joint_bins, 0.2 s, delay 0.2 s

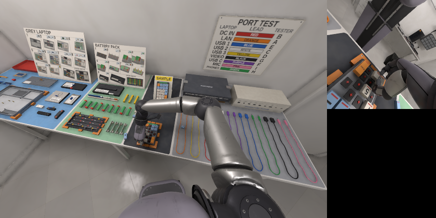R joints 87 15 72 84 -53 -75 -102, 375 67 24, 0 0 -100, -94 34 0, 6, tips 15 25 91, 16 50 92, 6 37 56, -8 35 50. Torso joints 746. Base. Head -8 52. Camera 125 -11 612, 61 -9 -79, -14 -99 0

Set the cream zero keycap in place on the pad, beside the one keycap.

133 128 127 134 124 132 134 21 128 125 130 128 131 130 128 128 128 128 128 128 128 128 128 128 128 128
